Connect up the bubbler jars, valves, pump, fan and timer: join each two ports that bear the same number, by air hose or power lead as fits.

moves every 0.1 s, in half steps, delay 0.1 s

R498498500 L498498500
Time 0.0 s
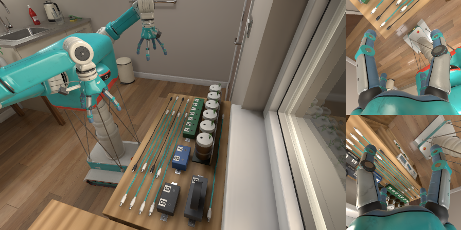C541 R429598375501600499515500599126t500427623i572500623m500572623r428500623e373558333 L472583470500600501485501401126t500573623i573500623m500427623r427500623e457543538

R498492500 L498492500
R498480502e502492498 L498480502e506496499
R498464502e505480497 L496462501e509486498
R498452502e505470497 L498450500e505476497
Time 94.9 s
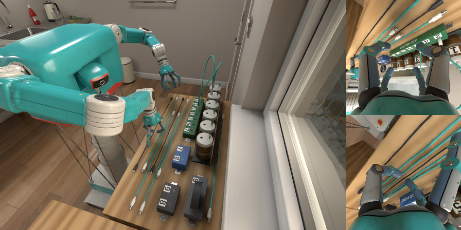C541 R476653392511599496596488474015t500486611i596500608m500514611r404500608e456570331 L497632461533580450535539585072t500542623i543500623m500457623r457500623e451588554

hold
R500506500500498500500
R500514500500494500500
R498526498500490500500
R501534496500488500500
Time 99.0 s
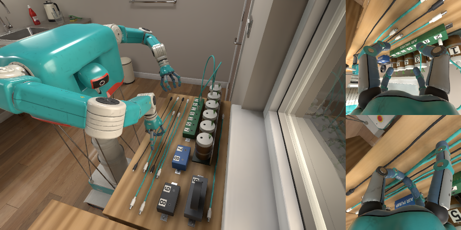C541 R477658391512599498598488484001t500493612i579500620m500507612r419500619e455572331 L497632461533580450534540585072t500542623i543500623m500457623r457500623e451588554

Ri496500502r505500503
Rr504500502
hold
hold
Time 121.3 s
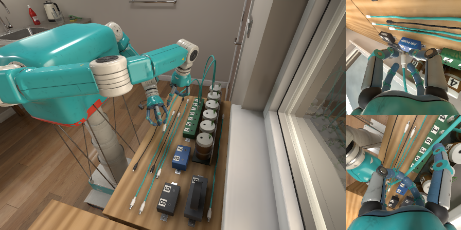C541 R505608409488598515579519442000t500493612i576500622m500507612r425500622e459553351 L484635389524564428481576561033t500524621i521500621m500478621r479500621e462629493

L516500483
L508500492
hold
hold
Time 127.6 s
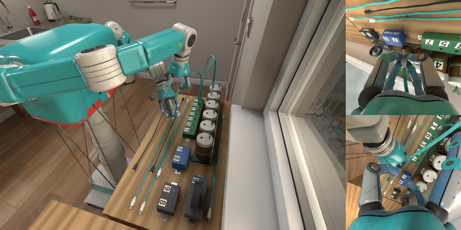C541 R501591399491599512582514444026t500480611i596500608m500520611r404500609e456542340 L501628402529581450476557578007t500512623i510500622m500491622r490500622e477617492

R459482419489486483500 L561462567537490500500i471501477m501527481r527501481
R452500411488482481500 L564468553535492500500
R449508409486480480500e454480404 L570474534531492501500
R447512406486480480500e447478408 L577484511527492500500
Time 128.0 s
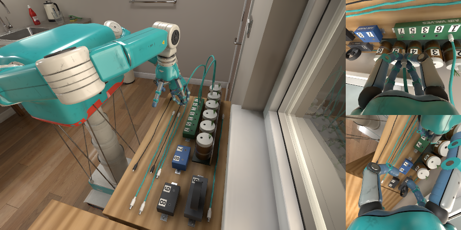C541 R491591380504600503589498454026t500480611i596500608m500520611r404500609e448537319 L515622414531591473470536588007t500512623i510500622m500491622r490500622e486604491

R447512408486482478500e442482413 L582492490523494499500
R453512418488484481500e445496424 L579500477518496500500
R460508432489486485500e450496440 L572508471513498499500
R470504450490488490500e462498459 L559514474509498498500
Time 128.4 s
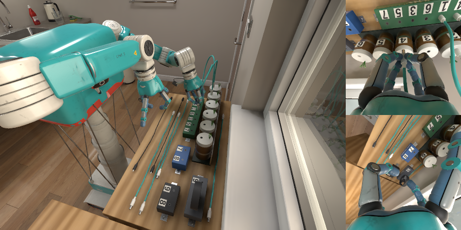C541 R482594362518598496592482466026t500480611i596500608m500520611r404500609e436535303 L532622410532594488467523592007t500512623i510500622m500491622r490500622e492595481

R478502468494492492500e474500471 L545512481504498499500
R487502483 L527510488t500479485i471501476m501527480r527501480
L514508493500500498500i471501476m501527480r527501480
L505504497i471501476m501527480r527501480
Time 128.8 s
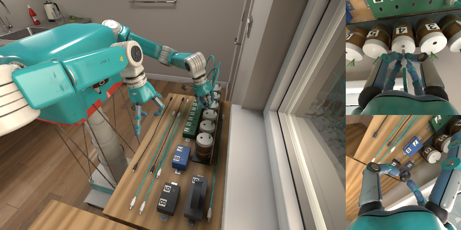C541 R479595357521598494593478470026t500480611i596500608m500520611r404500609e432535298 L540625407532594490466521592007t500512622i510500622m500491622r490500622e492592475

Li471501477m501527481r527501481
R498496502 Li471501477m501527481r527501481
Li471501477m501527481r527501481
Li471501476m501527480r527501480
L498500502i471501476m501527480r527501480
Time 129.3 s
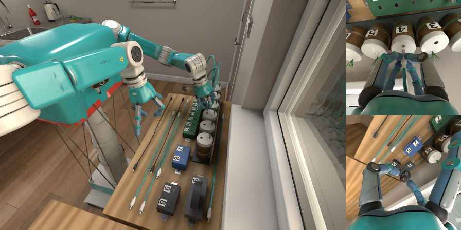C541 R479595357521598494593478470026t500480611i596500608m500520611r404500609e433535299 L540625407532594490466521592007t500512622i510500622m500491622r490500622e492592475

L498504502i471501476m501527480r527501480
L498510500i471501476m501527480r527501480
L498512500i471501476m501527481r527501481
L498514500i471501476m501527481r527501481
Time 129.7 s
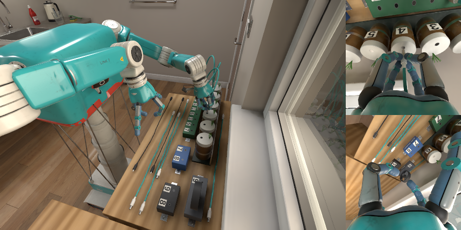C541 R479595357521598494593478470026t500480611i596500608m500520611r404500609e433535299 L540628407533594490466521592007t500512622i510500622m500491622r490500622e491593475

L498512500i471501476m501527481r527501481
L498510502i471501476m501527481r527501481
L498506502i471501476m501527481r527501481
L498506502i471501477m501527481r527501481
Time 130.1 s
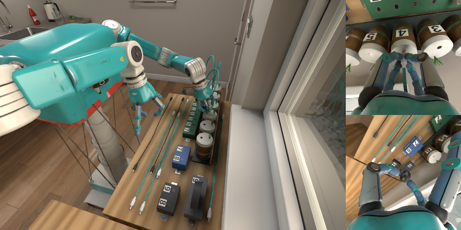C541 R479595357521598494593478470026t500480611i596500608m500520611r404500609e433535299 L540630407533594490467521592007t500512622i510500622m500491622r490500622e491594475

Li471501477m501527481r527501481
Li471501477m501527481r527501481
Li471501477m501527481r527501481
Li471501477m501527481r527501481
L500508502i471501476m501527480r527501481
L500514502i471501476m501527480r527501481
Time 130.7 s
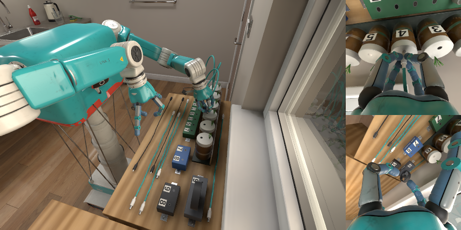C541 R479595357521598494593478470026t500480611i596500608m500520611r404500609e433535299 L540630407533594490467522592007t500512622i510500622m500491622r490500622e491595475

L498522502i471501476m501527480r527501481
L498528502i471501476m501527480r527501481
L500534502i471501477m501527481r527501481
L500536502t500480487i472500479m500529478r528500479
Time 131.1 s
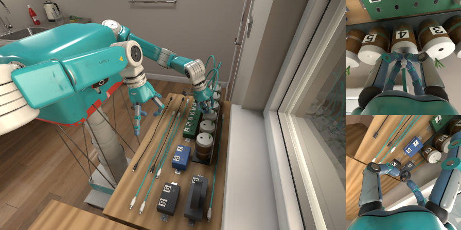C541 R479595357521598494593478470026t500480611i596500608m500520611r404500609e433535299 L540633407533594490467522592007t500511622i510500622m500491622r489500622e490596475

L500524502
L500514502
L500504502
L500496502
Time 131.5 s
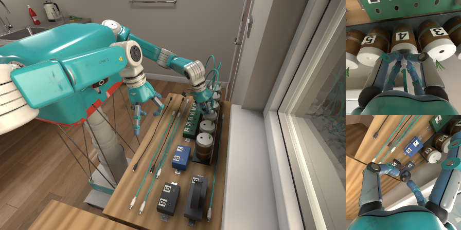C541 R479595357521598494593478470026t500480611i596500608m500520611r404500609e433535299 L540633407533594490467522592007t500511622i510500622m500491622r490500622e490596475

L500494502
hold
hold
R496508501t500505500m500495500 Lt500486492i480500487m500520487r520500488
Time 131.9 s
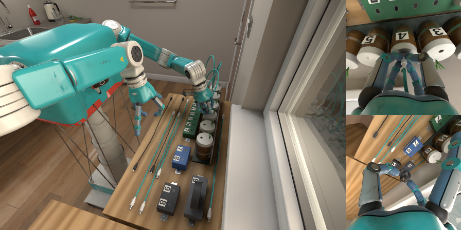C541 R479595357521598494593478470026t500480611i596500608m500520611r404500609e433535299 L540632407532594490467521592007t500512622i510500622m500491622r490500622e491595475

R491524502 Lt500497499i495500498m500505498r505500498
R487548503500500502500t500504500m500495500 Lt500501500i501500500m500499500r499500500
R483568504501500504500t500501499i499500501m500497498 Lt500502500i502500500m500498500r498500500
R478586507503500507500t500501500i500500501m500499500 L498498502t500503499i503500499m500497499r497500499
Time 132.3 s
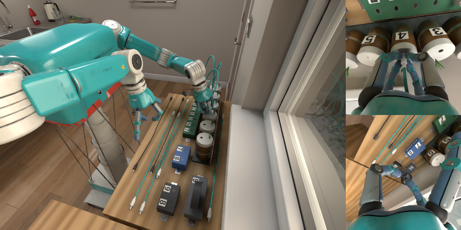C541 R477605358519598494593480470016t500485611i596500608m500515611r404500609e434540298 L540632407533594490466521592011t500514623i513500623m500489623r487500623e491595475

R475598509503500507500t500501499i499500501m500496498r501500501 L496494501t500505499i506500499m500494499r494500499
R474604506501500506500t500504498i495500504m500493496r504500504e516558502 L489490504t500514500i515500500m500483500r486500500
R474602506501500506500t500501500i499500500m500498499r501500500e517558508 L480484506t500521501i522500501m500476501r478500501
R478596505503500505500t500499502i502500498m500503502r499500499e513558505 L465480511498500498500t500523501i524500501m500474501r475500501
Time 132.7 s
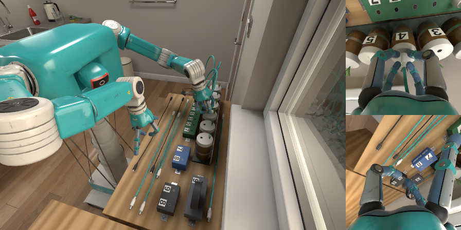C541 R472627359514599495594485470009t500488609i591500613m500510608r406500611e438552299 L538631407533594490467521592039t500528623i525500623m500475623r475500623e491596476

R483590504503500505500t500498502i505500495 L451476516497500495500t500515500
R489582502 L434472522497500493500i510500500
R496572501 L419472525498500491500
R500558500 L412478527496500489500
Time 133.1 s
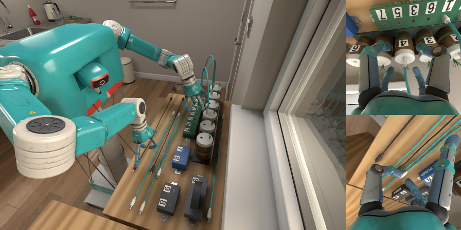C541 R470645360512599497595488470015t500486611i592500612m500514611r404500608e440564300 L525625411537592488468525591071t500543623i542500623m500458623r458500623e489600484

R502546498 L407486530495502487500e494510546
R502530500 L405496532495500485500e505486552
R500518500 L405506532496500483500e508476547
R498508500 L405514532496502483500e498496534
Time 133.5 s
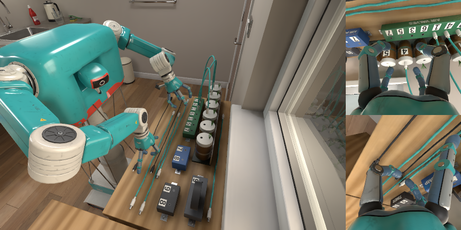C541 R471653359512599497594488470015t500486611i592500612m500514611r404500608e440570301 L505625418548586485472532590072t500543623i543500623m500457623r457500623e489599494

R498502500 L407520532493502484500e485522521
L416520528495500487500
L431514523497500487500
L451510516498500491500
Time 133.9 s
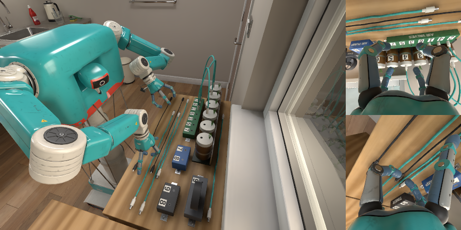C541 R471654359512599497594488470015t500486611i592500612m500514611r404500608e440570301 L487629424557580481476538589072t500543623i543500623m500457623r457500623e486605497

L469506509497500495500
L485502505498500498500
hold
hold
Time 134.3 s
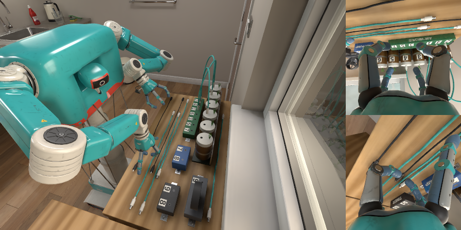C541 R471654359512599497594488470015t500486611i592500612m500514611r404500608e440570301 L483630425559578480477540589072t500543623i543500623m500457623r457500623e484607497

hold
R500504502500502500500
R500514502500506500500
R501526504500508500500
R501532504500510500500 L498498502
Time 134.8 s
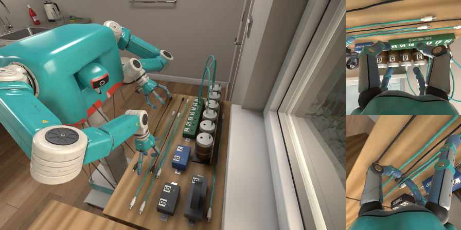C541 R471656360512599496594488467015t500486611i592500612m500514611r404500608e440573302 L483630425559578480477540589072t500543623i543500623m500457623r457500623e484607497

R501532504500510500500
R501530504500506500500e505518513
R502524502500504500500
R502518500
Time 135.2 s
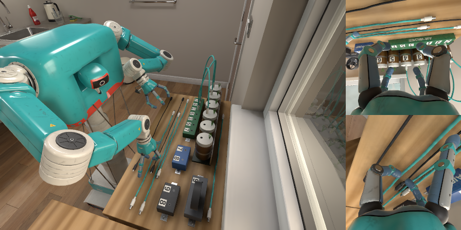C541 R472663360511599496592488462015t500486611i592500612m500514611r404500608e441577305 L483630425559578480477540589072t500543623i543500623m500457623r457500623e484606497

R498512500
R500506500
Ri504500496
Ri503500497
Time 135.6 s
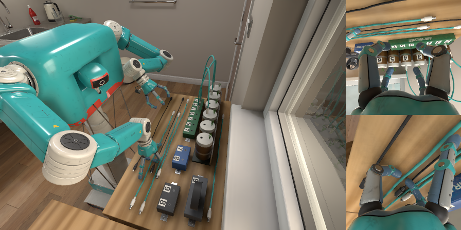C541 R472666360511599496591488461015t500486611i593500612m500514611r404500608e441579305 L483630425559578480477540589072t500543623i543500623m500457623r457500623e484606497

hold
Ri504500496
hold
R498500500t500504500i505500495m500496500
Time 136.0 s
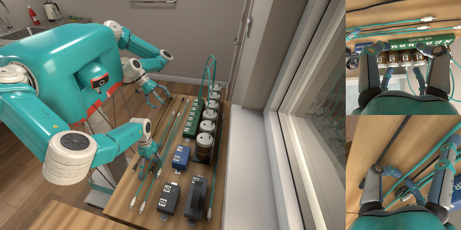C541 R472666360511599496591488461015t500486611i593500612m500514611r404500608e441579305 L483630425559578480477540589072t500543623i543500623m500457623r457500623e484606497

Rt500505500i504500496m500495500
Ri503500497m500495500
R500500502t500504501m500495500
Rt500504501m500495500
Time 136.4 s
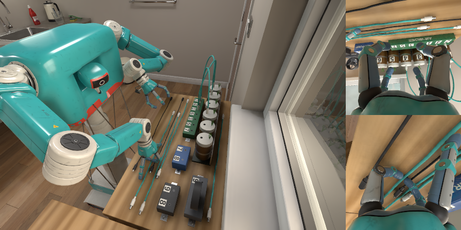C541 R472666360511599496591488461006t500491611i593500611m500510611r404500608e441579305 L483630425559578480477540589072t500543623i543500623m500457623r457500623e484606497

Rt500504501m500495500
Rt500505500m500494499
Rm500499499
Rt500504497i503500498m500494496r501500501
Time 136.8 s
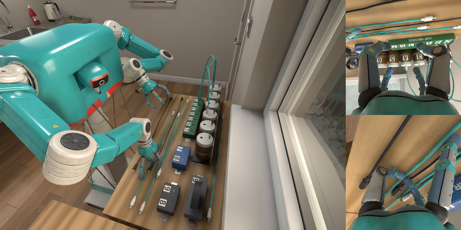C541 R472666360511599496591488461001t500494612i593500612m500508613r404500608e441579305 L483630425559578480477540589072t500543623i543500623m500457623r457500623e484606497

R500502500t500506495i501500500m500489492r505500504
R500498500t500508493i497500502m500485490
R500490500i494500505m500486490r505500504
R500480500i494500505r505500504
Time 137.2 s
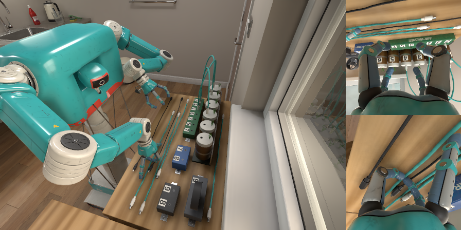C541 R472666360511599496591488461001t500494612i592500613m500508612r408500612e441578305 L483630425559578480477540589072t500543623i543500623m500457623r457500623e484606497

R500468500i496500503r505500504
R500462500i497500502r506500504
R500466500r506500504
R500476500r506500504
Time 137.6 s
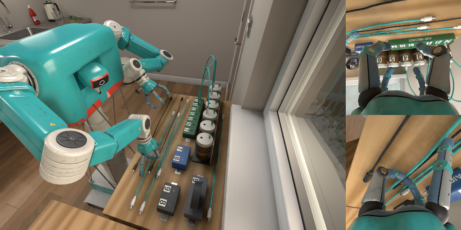C541 R472659360511599496591488461001t500494612i586500617m500508612r414500616e441574304 L483630425559578480477540589072t500543623i543500623m500457623r457500623e484606497

R500486500i498500501r506500503
hold
R498496500i497500502r503500501
Ri497500502r504500502
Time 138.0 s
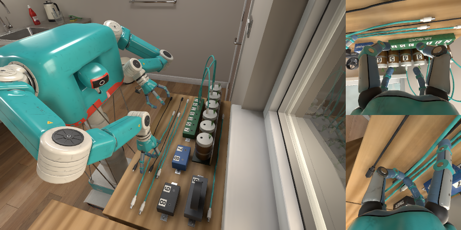C541 R472657360511599496591488461001t500494612i583500618m500508612r421500620e441574303 L483630425559578480477540589072t500543623i543500623m500457623r457500623e484606497

hold
Ri499500500
hold
hold
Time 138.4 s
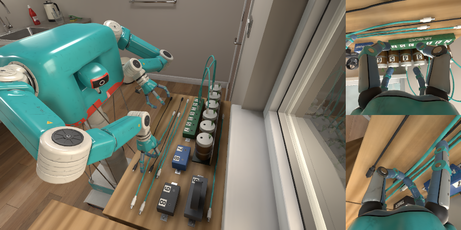C541 R472657360511599496591488461001t500494612i581500620m500508612r424500622e441573303 L483630425559578480477540589072t500543623i543500623m500457623r457500623e484606497

Ri497500501
Ri496500502
Ri496500502
Ri496500502
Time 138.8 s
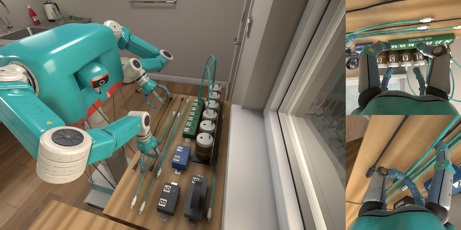C541 R472657360511599496591488461001t500494612i578500621m500508612r424500622e441573303 L483630425559578480477540589072t500543623i543500623m500457623r457500623e484606497

hold
hold
R498490502 L498498500
R500482500 L500498498
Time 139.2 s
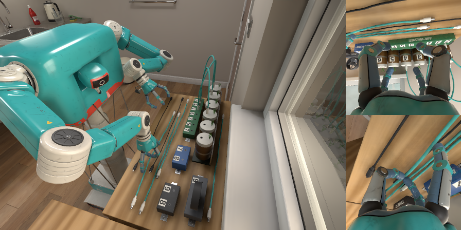C541 R472657360511599496591488461001t500494612i576500622m500508613r424500622e441573303 L483630425559578480477540589072t500543623i543500623m500457623r457500623e484606497

R500472500
R500462502
R500452502e501464494
R500442500
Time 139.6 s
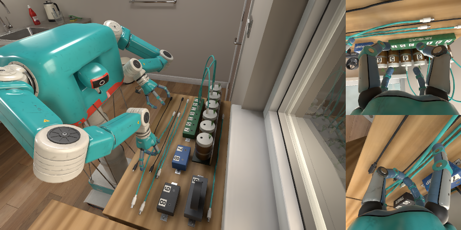C541 R472651360511599496591488461001t500494612i575500622m500508613r424500622e441568302 L483630425559578480477540589072t500543623i543500623m500457623r457500623e484606497

R498432500
R500422500 L498498500
R500410500
R500400502
